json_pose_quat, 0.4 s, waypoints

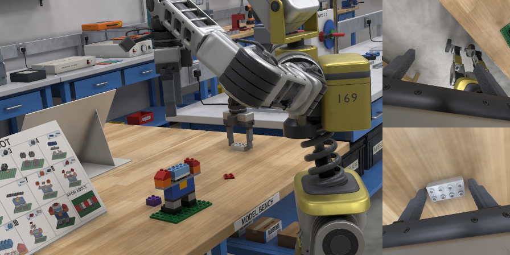R 211 -702 22, 0 0 -100, -77 64 0, 78. L 311 290 380, 0 0 -100, 0 -100 0, 110. Base. Camera 144 1558 628, 10 -97 -23, -99 -9 -8
{"right": {"position": [0.211, -0.702, 0.022], "rotation": [0.002, 0.426, -0.905, 0.000], "gripper": 0.078}, "left": {"position": [0.311, 0.290, 0.380], "rotation": [0.000, -1.000, -0.001, 0.000], "gripper": 0.110}, "base": [0.000, 0.000, 0.000]}

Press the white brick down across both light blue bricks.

{"right": {"position": [0.211, -0.702, 0.019], "rotation": [0.001, 0.426, -0.905, 0.000], "gripper": 0.038}}
